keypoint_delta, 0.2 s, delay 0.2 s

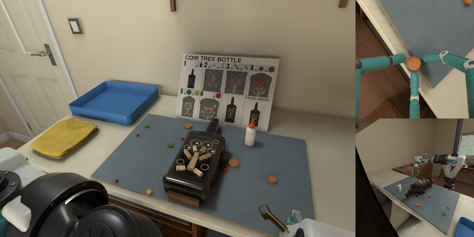R 226 555 267, 20 85 49, 96 -26 6, 32, tips 0 -22 199, 19 11 199, -19 11 200. Camera 576, -4 55 83, 100 7 0

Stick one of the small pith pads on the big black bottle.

R501505503504499500495501500t500502500i498498500m503498500
